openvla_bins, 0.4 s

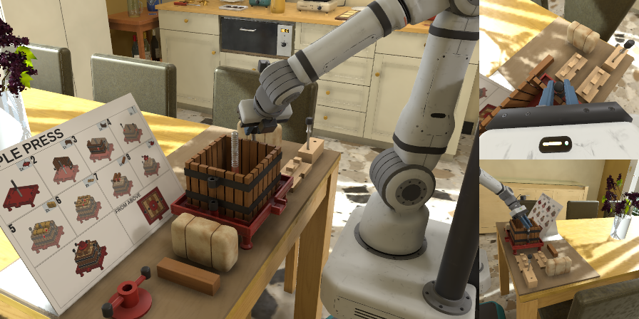R 34 -73 1067, -21 34 91, 95 -13 27, 19. Camera 625, 0 -89 -46

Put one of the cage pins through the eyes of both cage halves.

129 130 129 128 128 128 23
